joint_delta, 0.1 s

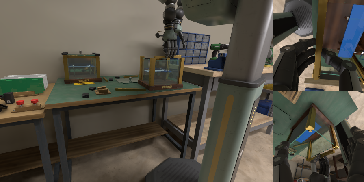R joints 122 64 -123 123 -70 24 -61, 405 -262 1074, -14 27 -95, -87 -50 -2, 126, tips 0 -76 145, 23 74 147, 0 74 147, -23 74 147. L joints 103 -2 -106 118 -66 7 9, 300 -66 1000, -9 -2 -100, 94 -35 -7, 7, tips 0 13 144, 23 -12 146, 0 -12 146, -23 -12 146. Torso joints 824. Base. Camera -238 667 1027, 72 -63 -29, -65 -76 3

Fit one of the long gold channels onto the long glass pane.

R500501500500500500499500t500500501i500500500m500500500r500500500 L494487491490497497502493t500477487i500515493m500513494r500515493 B500500500
